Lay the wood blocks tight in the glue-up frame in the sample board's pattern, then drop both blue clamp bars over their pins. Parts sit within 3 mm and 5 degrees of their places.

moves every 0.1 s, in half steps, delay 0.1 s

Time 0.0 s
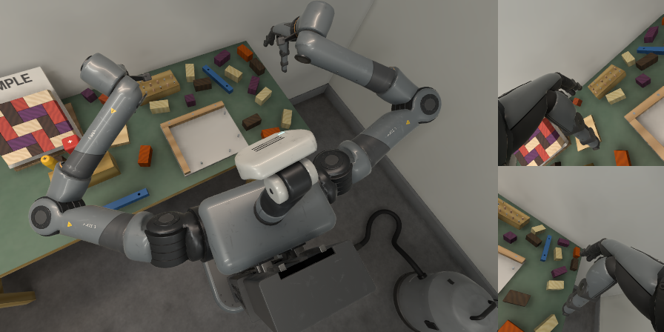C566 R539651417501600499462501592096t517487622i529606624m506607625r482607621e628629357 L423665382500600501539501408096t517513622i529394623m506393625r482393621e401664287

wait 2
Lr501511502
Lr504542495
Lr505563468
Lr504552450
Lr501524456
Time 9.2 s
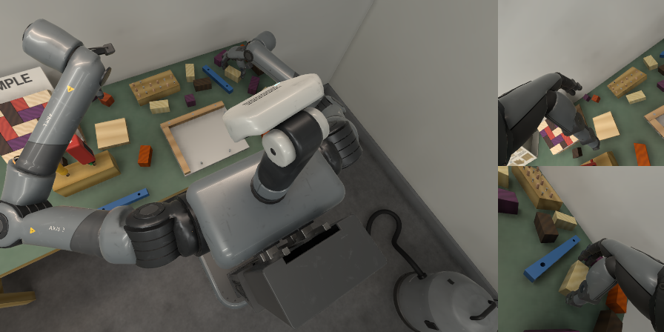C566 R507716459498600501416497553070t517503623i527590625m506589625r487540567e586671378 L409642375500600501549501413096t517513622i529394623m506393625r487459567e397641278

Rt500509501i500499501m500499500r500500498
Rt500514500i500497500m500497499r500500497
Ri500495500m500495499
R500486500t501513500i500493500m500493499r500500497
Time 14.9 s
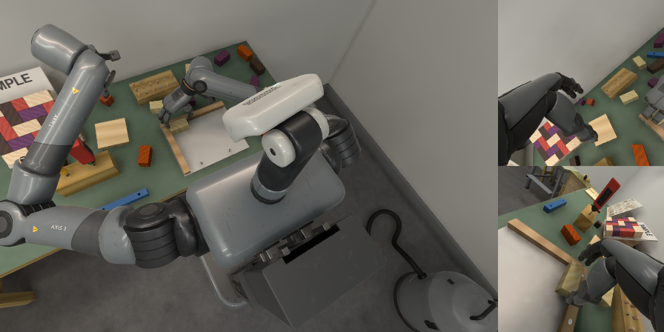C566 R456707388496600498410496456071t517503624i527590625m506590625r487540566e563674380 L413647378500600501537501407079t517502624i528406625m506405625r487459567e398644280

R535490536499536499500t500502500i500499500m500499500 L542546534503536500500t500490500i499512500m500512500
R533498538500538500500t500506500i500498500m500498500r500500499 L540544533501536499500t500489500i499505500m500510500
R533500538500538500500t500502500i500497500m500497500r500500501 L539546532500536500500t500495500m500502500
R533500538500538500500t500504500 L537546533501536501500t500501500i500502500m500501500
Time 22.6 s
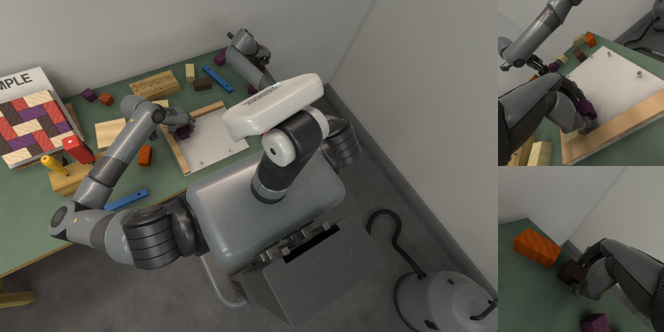C566 R534718473504600502580496560035t517522623i526573624m506573624r487540566e559674379 L459713378503600502413504450032t517478624i526428625m506428624r486458556e410669283

R500494500t501512498r500500497 L500504500t500501500i500498500m500498500
R500476500r500500497 Lt500502500i500497500m500498500
R499456499500498500500r500500497 L497498497t500503500i500497500m500497500
R494438489500490500500r500500497 L487492494498500506500t500504500m500498500r500500501
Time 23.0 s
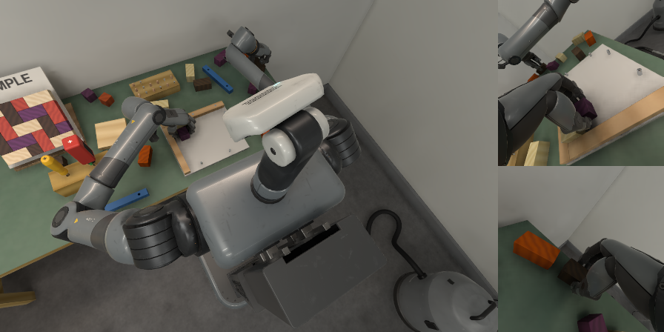C566 R534715473504600502579496561032t517524623i526572624m506572624r487540562e559674380 L458714379503600502413504450037t517479624i526426625m506426624r487458557e410670283

R486432477500480500500r500500497 L477488487496500510500t500502500m500499500r500501504
R481444464500470500500e538514491 L475492486496500507500m500501500
R476464457500466500500r500501498 L478496489t500501500m500501500
R472478453500462500500 L493498496r500500502
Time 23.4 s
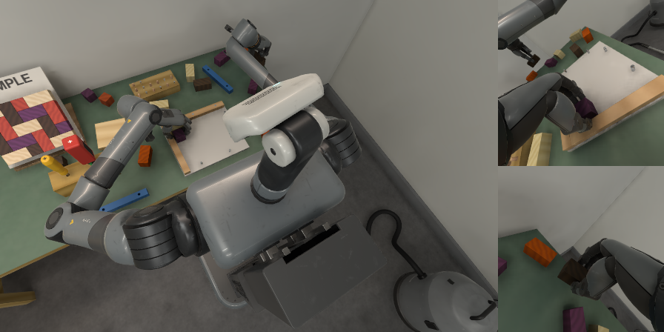C566 R530702467503600503568496574032t517524623i526572624m506572624r487540559e565676379 L454713376498600500413499450040t516482624i526424625m506425625r487459561e409667282

R472484456499462499500 L507496504r500500501
R472488453499462499500r500501499 L509482505
R472492453500462500500 L504464504t500502500i500499500m500498500r500500502
R472496453499462501500 L492458506508490497500r500500503
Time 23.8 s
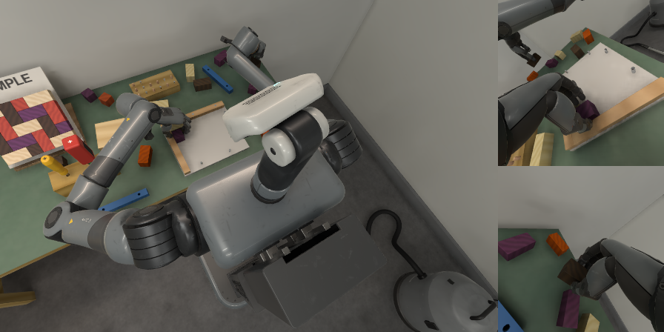C566 R524699457503600504543495590032t517524623i526572624m506572624r487542557e572681373 L454710377498600500413498450041t516482624i526424625m506425625r487459562e408667282

R470496452499462501500 L479460511514480494500r500500503
R469498451500462500500e530510481 L468468515515474492500i500499500r500500503
R470500449500462500500e530506484 L464474516515470492500
R472500451500464500500 L461478516514470494500
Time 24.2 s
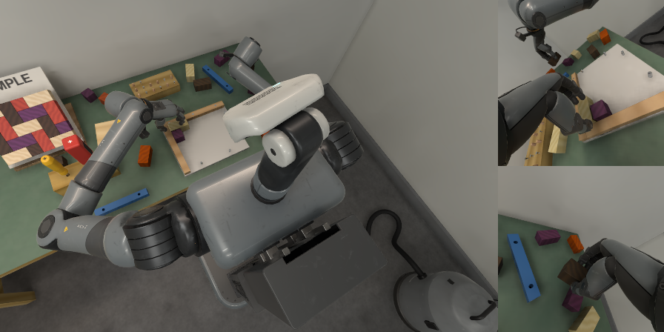C566 R517699446502600504515496599032t517524623i526572624m506572624r487542557e578684369 L449701380502600510422508438044t516484624i526423625m506423625r487459566e407665277

R470500452500464500500 L461476516515468495500
R470500452499462501500 L461476516514466496500
R470500452499462501500 L460476518511466497500
R472500451499462499500 L460476521510466498500
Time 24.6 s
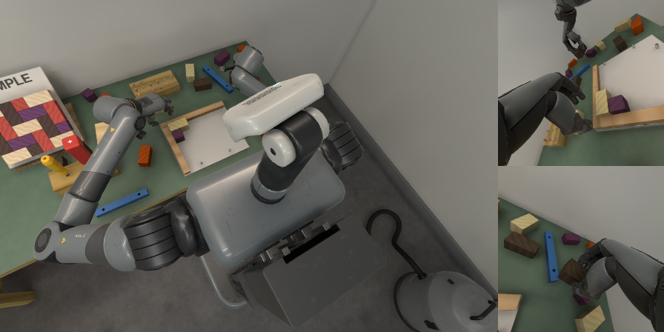C566 R510699436500600504486496599032t517524623i526572624m506572624r487542557e584685365 L440696384502598521441518422044t516484624i526423625m506423625r487459567e407666270

R470500452499462499500 L460476521507466498500
R470500452500462500500 L460476521506464500500
R472500453499462501500 L459476519506464500500
R472500451499462501500 L457474521504464498500
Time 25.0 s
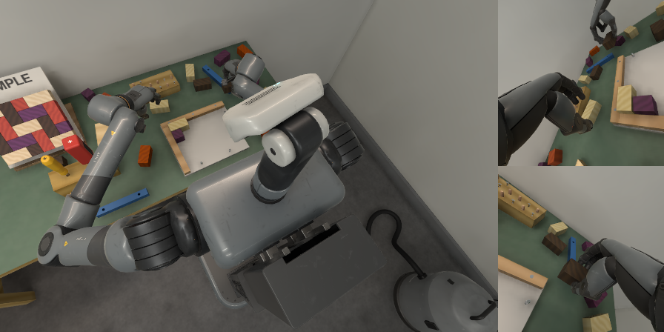C566 R503699425499600504458496591032t517524623i526572624m506572624r487542557e588686362 L431691389497597526464523410044t516484624i526423625m506423625r487459567e408668269

R472500451500462500500 L459474522503466500500
R470498452500462500500 L460476521501466499500
R470498452500462500500 L460474521501466499500
R470500452500464500500 L459474522499466499500
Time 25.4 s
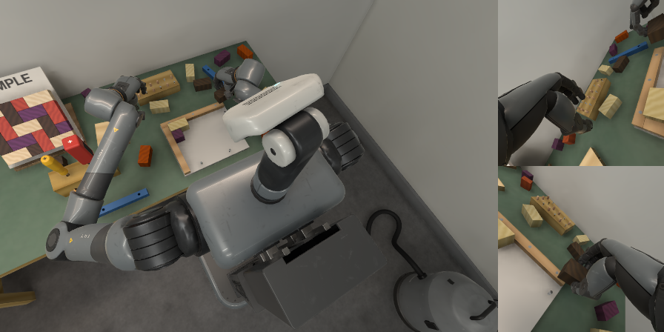C566 R497699414498600504433496574032t517524623i526572624m506572624r487542557e591685361 L422685393493596526489525404044t516484624i526423625m506423625r487459567e410671272

R470500452499464501500 L459474522498466496500
R472500453499462501500 L459476522498466496500
R472500451500460500500 L459474522498466496500
R470498452500462500500 L459474522497468495500
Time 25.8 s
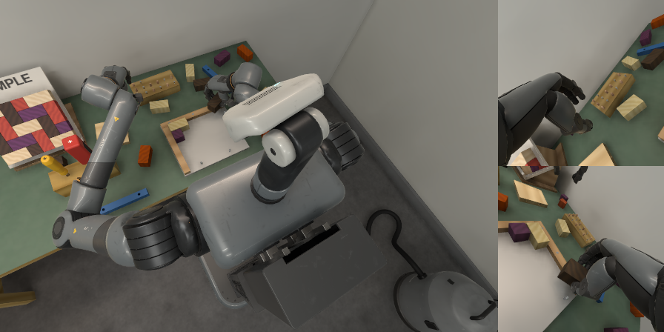C566 R490699403497600503415496552032t517524623i526572624m506572624r487542557e591684362 L412679398489597522516524404044t516484624i526423625m506423625r487459567e411671279

R470498452499464499500 L459474522497468495500
R470500452499462499500 L459474522497466495500
R470500452499462501500 L460476521498468493500
R472500451499462501500 L464478519498470493500
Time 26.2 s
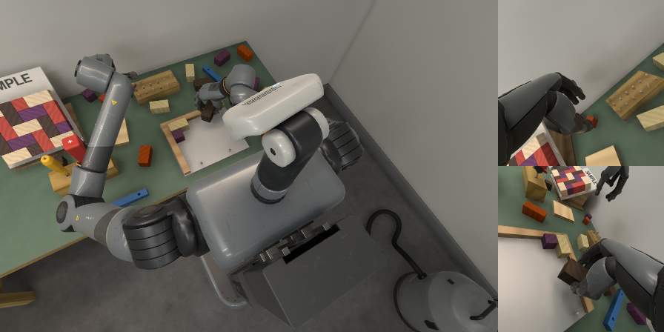C566 R483699393497600502403497525032t517524623i526572624m506572624r487542557e590683365 L403674403490598517541520411044t516484624i526423625m506423625r487459567e411669289

R472498451500462500500 L471482514498476496500
R470498452500462500500 L484490509500486497500
R470500452499462501500
R470502452499462501500 L499498499
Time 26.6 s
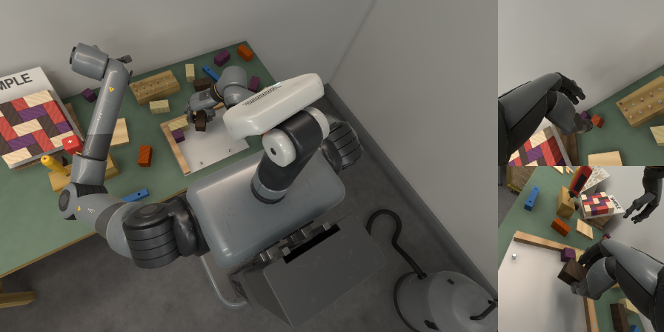C566 R477699382497600501400497496032t517524623i526572624m506572624r487542557e586681369 L398671406491598515554517418044t516484624i526423625m506423625r487459567e412666296

R470502452500462500500
R472506453499462499500
R473508455499464499500
R476510460500468500500
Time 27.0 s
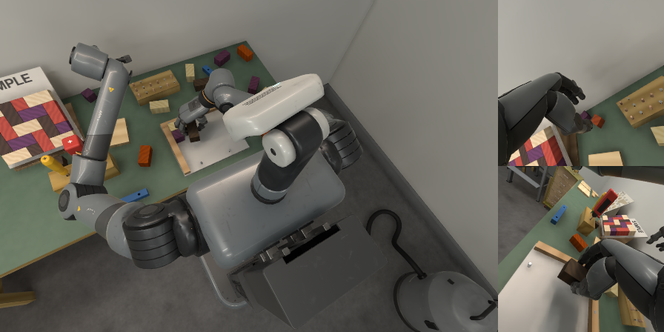C566 R470700371497600499406497467032t517524623i526572624m506572624r487542557e579680373 L398670405491598515554518418044t516484624i526423625m506423625r487459567e412666296

R481512467499472501500
R488508481499484501500
hold
R500500500500500500500
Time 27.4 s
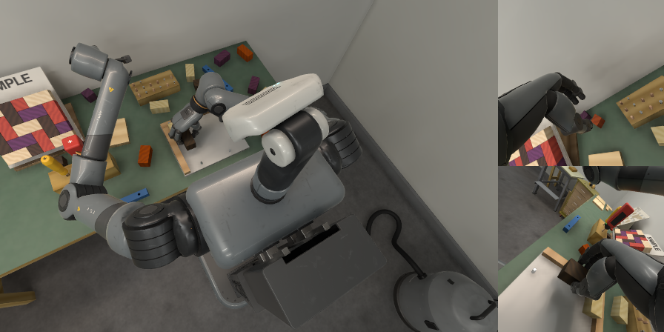C566 R467702365497600498413496451032t517524623i526572624m506572624r487542557e573679375 L398670405491598515554518418044t516484624i526423625m506423625r487459567e412666296

hold
hold
R501512501500498500500
R503530503500496497500
R503546503500496497500
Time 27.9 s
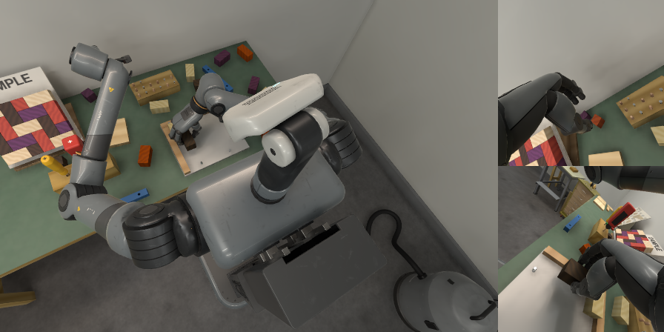C566 R467704366497600498413497451032t517524623i526572624m506572624r487542557e573679374 L398670405491598515554518418044t516484624i526423625m506423625r487459567e412666296

R500552503t500508499i500495499m500496500r500501499
R499542501t500503500i500498500m500499500r500500499
R500528500t500499500i500501500m500501500r500499500
R500514500i500502500r500499501
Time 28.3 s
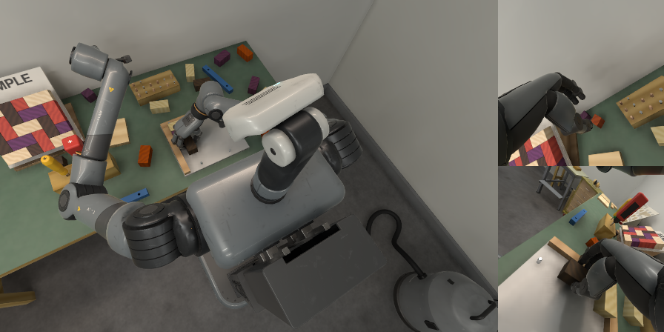C566 R467714366498600498414497449033t516523623i526572625m506572624r486543556e574681373 L398670405491598515554518418044t516484624i526423625m506423625r487459567e412666296

Rt500498500i500502500m500502500
R500500500i500502500m500502500
R499500499
R494494495497502503500t500498500r500500503
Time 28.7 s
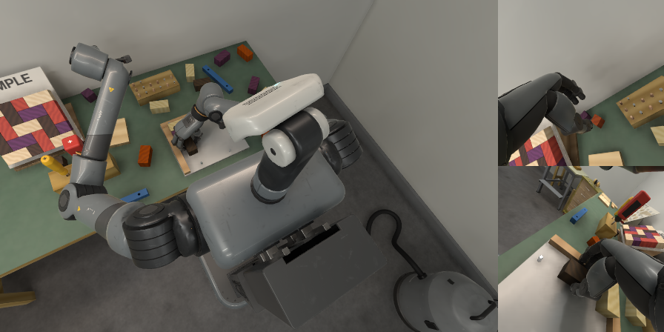C566 R467715366498600498414497449037t516521623i526575625m506575624r487542557e574682372 L398670405491598515554518418044t516484624i526423625m506423625r487459567e412666296

R488488489498504506500t500498500r500499505
R479490487499504504500
R475496489
R477500493
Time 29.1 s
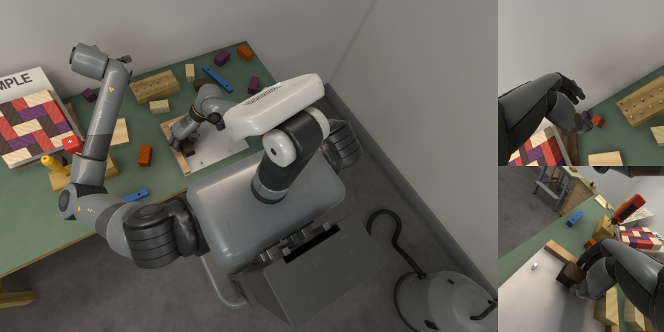C566 R463713364495600497413494451040t516519623i526575625m506575624r487541562e573682371 L398670405491598515554518418044t516484624i526423625m506423625r487459567e412666296

R484500494
R500500500
R509498505
R507498504
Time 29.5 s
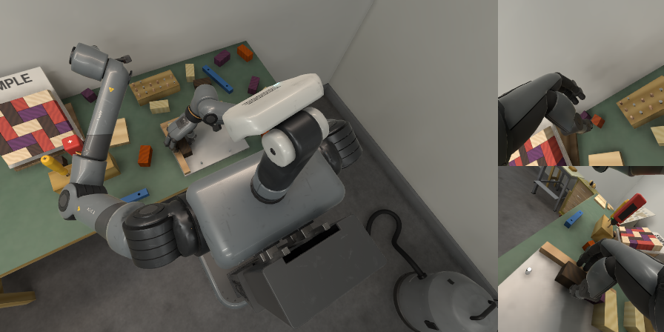C566 R461713363495600497413494451041t517518624i526575625m506575624r487541562e570683372 L398670405491598515554518418044t516484624i526423625m506423625r487459567e412666296

Rr500500502
Rt500499500r500500503
Rr500500503
R500496500r500500502
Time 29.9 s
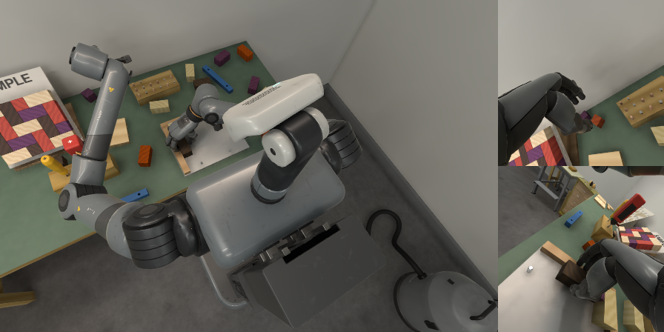C566 R462713364495600497413494451040t517518623i526575625m506575624r487541564e571682372 L398670405491598515554518418044t516484624i526423625m506423625r487459567e412666296

R504478501r500500502
R500460500500502500500t500498500i500502500m500503500
R467456492500514500500
R434462481501528499500i500502500
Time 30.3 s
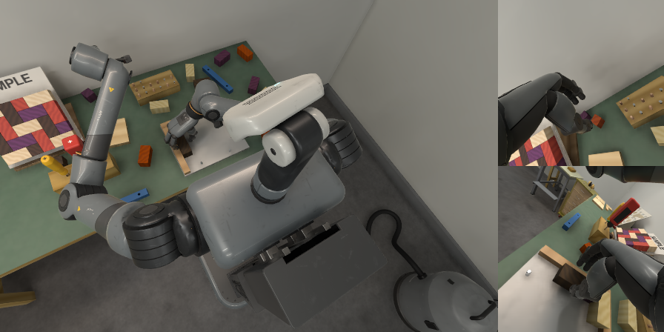C566 R461707364495600497412494453043t516517623i526576625m506576624r487541567e570681373 L398670405491598515554518418044t516484624i526423625m506423625r487459567e412666296

R412480473501534499500
R402496469501538499500
R403510470501538499500
R408518471500538500500e420500472
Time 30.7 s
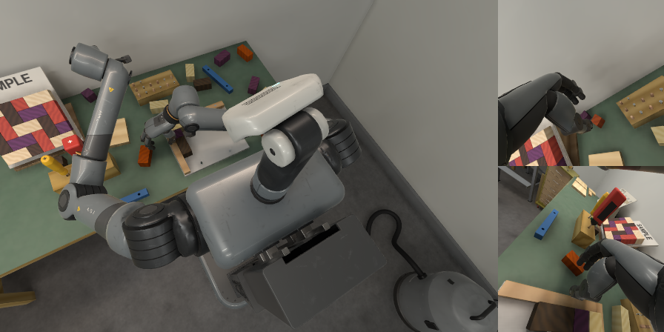C566 R442704358497600499403496478045t516516623i526577625m506578624r487541567e554682371 L398670405491598515554518418044t516484624i526423625m506423625r487459567e412666296

R428522476500530500500e440488487
R451520483500520500500e460482500
R474512493501512501500e480488504
hold
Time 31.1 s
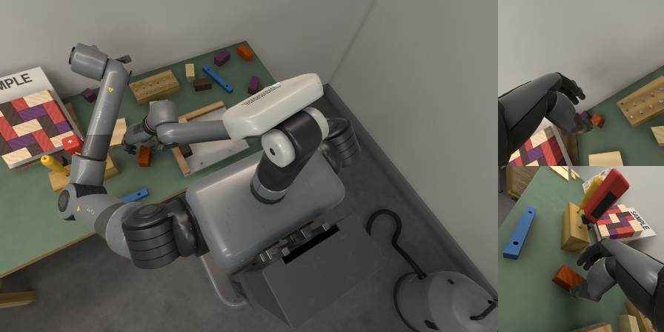C566 R428708354498600499400498498045t516516623i526577625m506578624r487541567e540680368 L398670405491598515554518418044t516484624i526423625m506423625r487459567e412666296

hold
hold
hold
hold
R500520500e505496507
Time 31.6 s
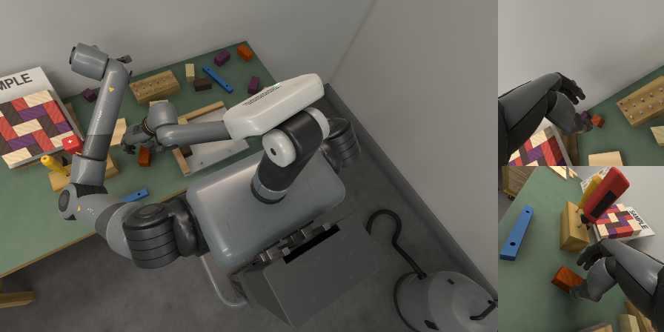C566 R427708354497600500400497499045t516516623i526577625m506578624r487541567e540679368 L398670405491598515554518418044t516484624i526423625m506423625r487459567e412666296

R501540499t500503500i500497500m500498500e506492514
R500546500t500509500i499492500m500492500e507498507
R500540500t500508500i499492500m500491500
R500522500t501504500i500499500m500499500r500500499
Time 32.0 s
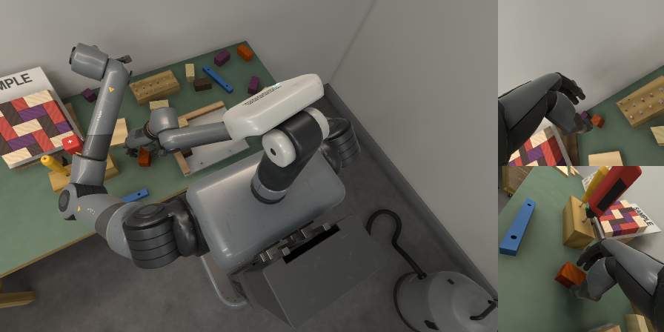C566 R427715354497600500400497499039t516519624i526574625m506575624r487541567e541679370 L398670405491598515554518418044t516484624i526423625m506423625r487459567e412666296

R501508499t501507498i500498499m500499499r500500497
Rt501512497i500496499m500497498
R500498500r500500497
R500480500t501511498i499493499m500494499r500500497
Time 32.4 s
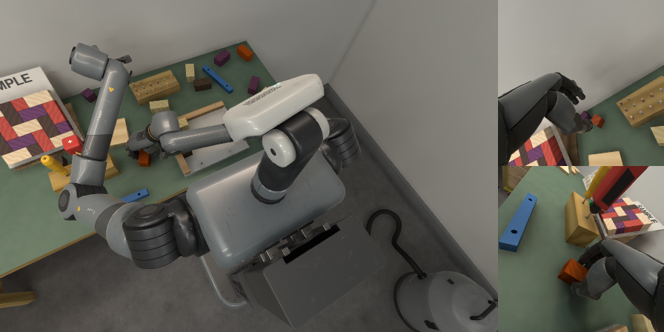C566 R428718354497600500400497499032t517524623i526572624m506573624r487541564e541679369 L398670405491598515554518418044t516484624i526423625m506423625r487459567e412666296

R501458501r500500497 L499502501
R510438506500498500500r500500497 L492516503501492501500
R525428514500492500500r500500497 L484534509501484501500
R551436530500482500500 L473556516501476501500
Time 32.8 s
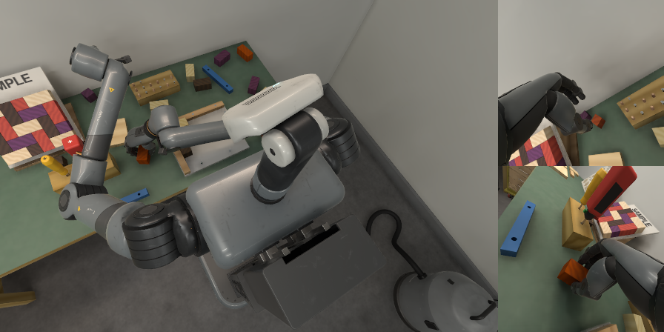C566 R428710354497600500400497498032t516524623i526571624m506572624r487541561e541678371 L397672406490598515556518419044t516484624i526423625m506423625r487459567e413667296

R575454542499476499500r500501497 L463574521503468503500
R587472550499474499500 L460580524504464504500
R591486551499472499500 L460580524502464504500e526510528
R592494550500472500500 L459580522502464504500e525504535
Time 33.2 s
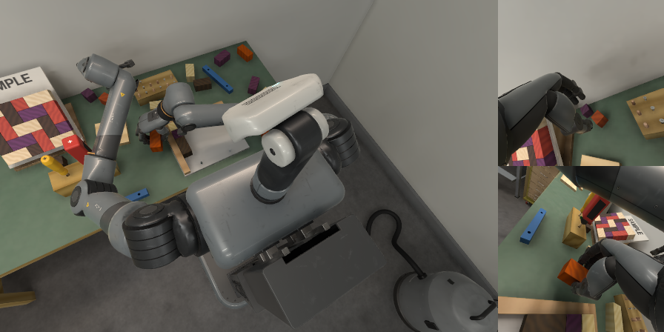C566 R443699363497600499402497482032t516524623i526571624m506572624r487542557e554673379 L389687410486598514572520434044t516484624i526422625m506423625r487459567e417670299

R591500551501472499500r500501499 L460576521504466504500e528502538
R590506553500472497500 L468562517503472503500
R585510549499474499500 L478542513502480504500
R567514539499480499500 L489522506
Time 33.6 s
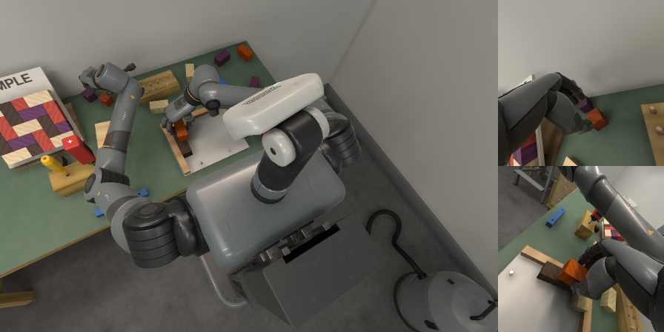C566 R463699374497600499408497462032t516524623i526571624m506572624r486543556e573669383 L380703414481597511586522454044t516484624i526422625m506423625r487459567e423670308

R544516523499486499500 L497504500501498501500
R522510511
hold
hold
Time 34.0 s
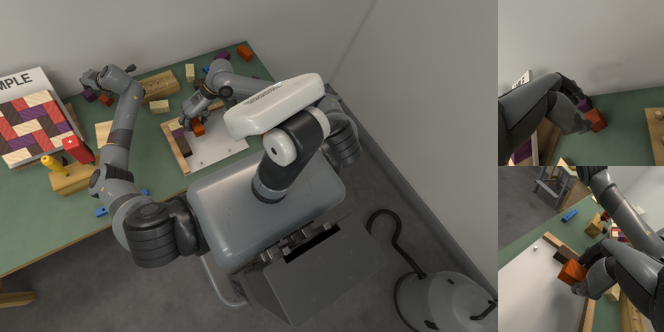C566 R474702379497600498413496452032t516524623i526571624m506572624r486543556e582667383 L379706415479597511587524458044t516484624i526422625m506423625r487459567e425670309

hold
hold
hold
R500514500
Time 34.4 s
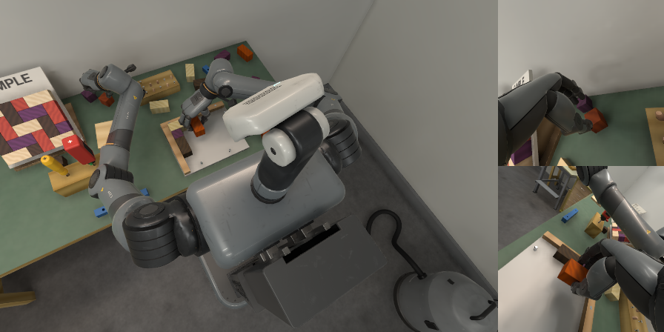C566 R474702379498600498413497452032t516524623i526571624m506572624r486543556e582667383 L379706415479597511587524458044t516484624i526422625m506423625r487459567e425670309

R499530501501498499500
R500546503
R499552501t501509498i500496499m500496499
R500544500t500503500i500499500m500499500
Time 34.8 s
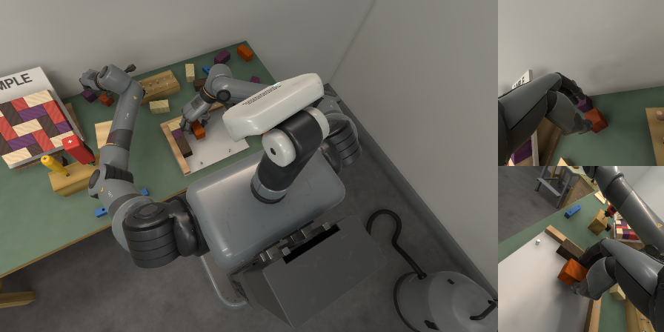C566 R473710380499600498413498451032t516523623i526571624m506572624r486543556e581668382 L379706415479597511587524458044t516484624i526422625m506423625r487459567e425670309

R499530501t500499500i500501500m500501500
R499514501t500499500i500501500m500501500
Rt500498500i500502500m500502500
Rt500498500i500503500m500503500
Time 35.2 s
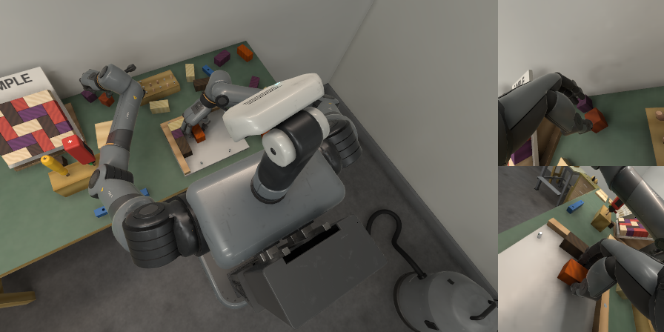C566 R473715380498600498413498451035t516521623i526573625m506573624r486543556e581670381 L379706415479597511587524458044t516484624i526422625m506423625r487459567e425670309

R501500499499500501500i500502500m500502500
R503494500495500512500t500498500r500499503
R504490498489500522500r500499505
R504488498485500526500t501498500r500499505
R503488497483500528500r500499506
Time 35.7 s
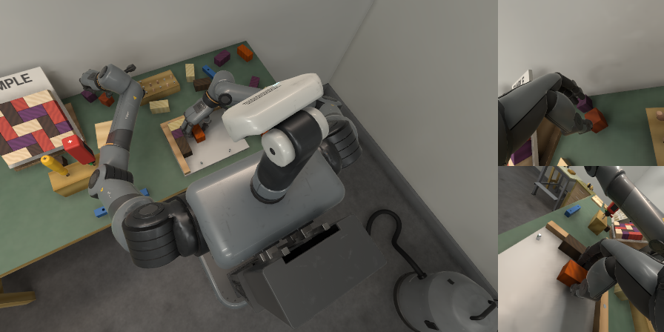C566 R473714380490599494414488451039t516519623i526575625m506575624r487542559e584672379 L379706415479597511587524458044t516484624i526422625m506423625r487459567e425670309

R493490496485500526500r500499505
R481492491486500525500r500499504
R471496488491500516500
R468500485
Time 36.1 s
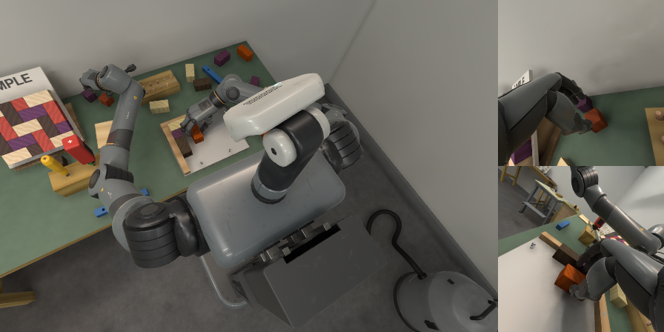C566 R471712378470594483418465454041t517518623i526575625m506575624r487540565e588675374 L379706415479597511587524458044t516484624i526422625m506423625r487459567e425670309

R472498486
R483498493
R497498500
R507498504
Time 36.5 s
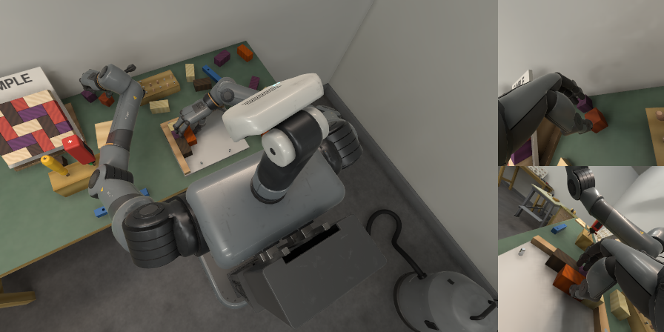C566 R465711376468593481419463454042t517517623i526575625m506575624r487540566e584677374 L379706415479597511587524458044t516484624i526422625m506423625r487459567e425670309

R507500504
hold
Rr500500501
hold
R501496501
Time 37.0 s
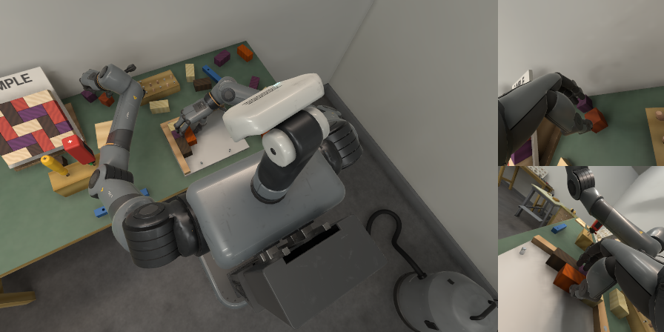C566 R466711376468593481419463454041t517518623i526575625m506575624r487540566e584677374 L379706415479597511587524458044t516484624i526422625m506423625r487459567e425670309

R503482503
R505468507t500497500i500504500m500503500
R506466532501502496500t500492500i501509500m500509500
R508470560505506491500t500486500i501514500m500514500
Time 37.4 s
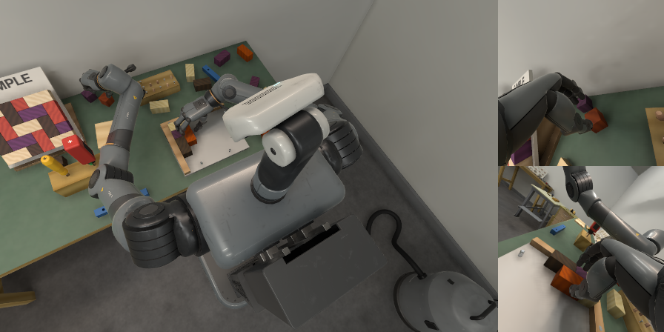C566 R467708377468593481419463454042t517517623i526576625m506576624r487540567e585676375 L379706415479597511587524458044t516484624i526422625m506423625r487459567e425670309

R508482582508508488500t500483500i502516500m500517500
R508494593506508487500
R508498596506508487500
R508498596506508487500i500502500
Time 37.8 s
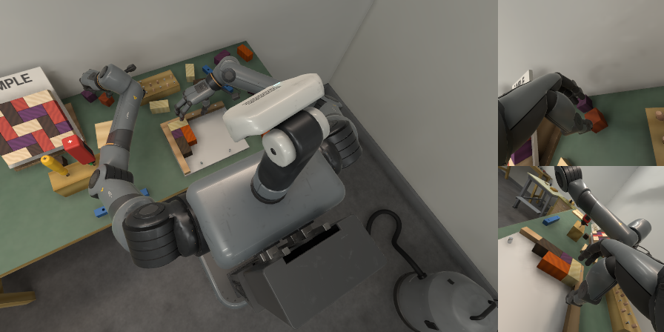C566 R469704394475596487414472457077t517500624i528593625m506594625r487540567e582670381 L379706415479597511587524458044t516484624i526422625m506423625r487459567e425670309

R507498595506508487500
R507500595508508485500
R508502596508508485500
R508502596506508487500
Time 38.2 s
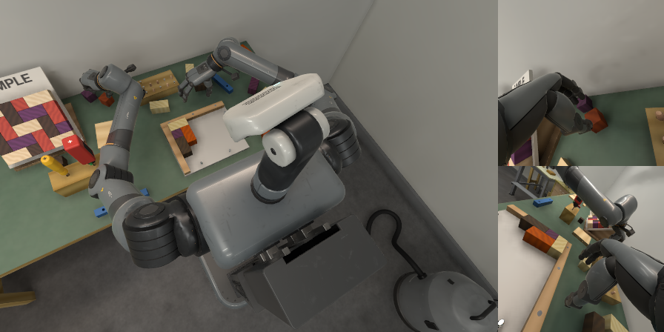C566 R471704416484598492409483462081t517498623i528595625m506596625r487540567e575664386 L379706415479597511587524458044t516484624i526422625m506423625r487459567e425670309

R505510593506508487500
R505518585506508487500
R505520563505506488500
R505516542504504493500
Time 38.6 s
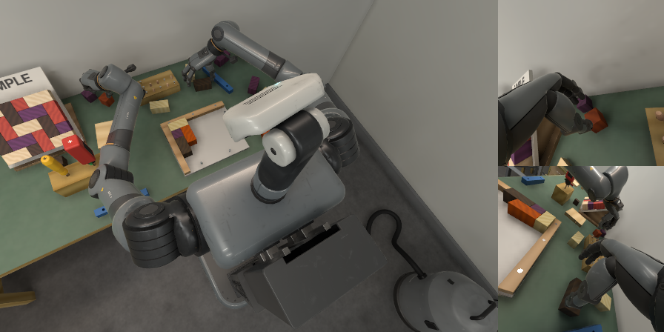C566 R473706436494600497406493466081t517498623i528595625m506596625r487540567e563658390 L379706415479597511587524458044t516484624i526422625m506423625r487459567e425670309

R503508521
R500502506503502500500
hold
hold
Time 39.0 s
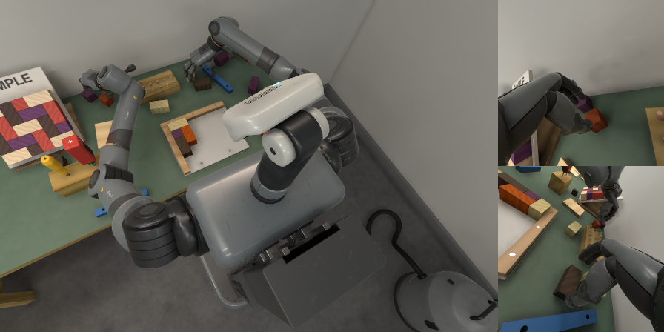C566 R474708442497600498405497468081t517498623i528595625m506596625r487540567e558656391 L379706415479597511587524458044t516484624i526422625m506423625r487459567e425670309

R501522501
R501542501501502499500t500504500i500497500m500497500
R500548500t500510500i499492500m500492500
R500540500t500503500i500499500m500499500
